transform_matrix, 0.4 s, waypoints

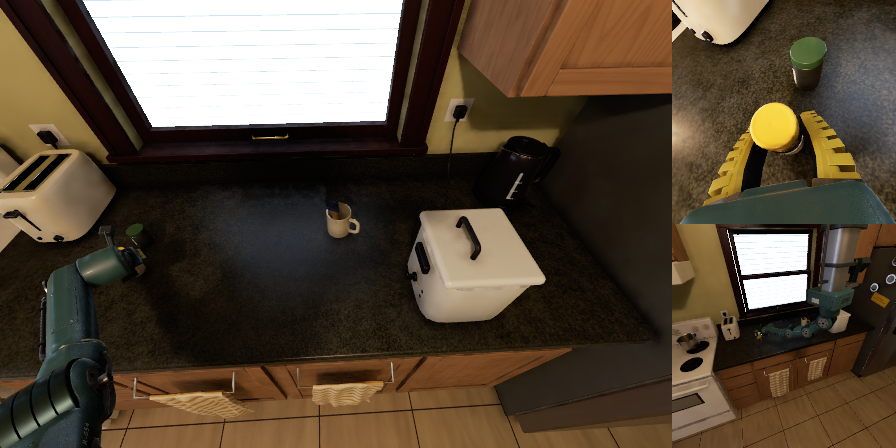R -180 679 50, -27 65 -72, 92 38 0, 40. Base. Camera 227 73 702, 23 61 -75, 94 -35 0
matrix: -0.273 0.924 -0.267 -0.180 0.662 0.382 0.645 0.679 0.699 -0.001 -0.716 0.050; gripper: 0.040
base: 0.000 0.000 0.000

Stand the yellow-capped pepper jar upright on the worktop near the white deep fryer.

matrix: -0.270 0.926 -0.264 -0.179 0.663 0.378 0.646 0.679 0.698 -0.001 -0.716 0.058; gripper: 0.003
